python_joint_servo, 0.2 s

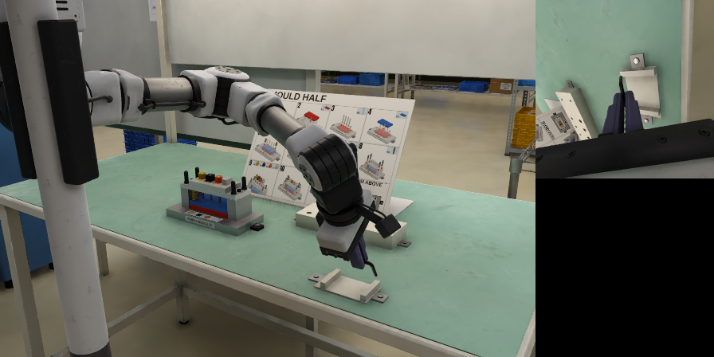R joints 11 86 102 121 125 98 -33, 477 -407 64, 49 -10 -87, -85 15 -50, 4. Torso joints 665. Base. Camera -283 -599 452, 86 41 -30, 42 -91 -2
arm.servo_j([0.190, 1.509, 1.779, 2.115, 2.175, 1.703, -0.581])
arm.gripper.move(0.004)
torso.move(0.665)
base.move(0.000, 0.000, 0.000)

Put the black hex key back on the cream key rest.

arm.servo_j([0.205, 1.508, 1.793, 2.102, 2.178, 1.703, -0.570])
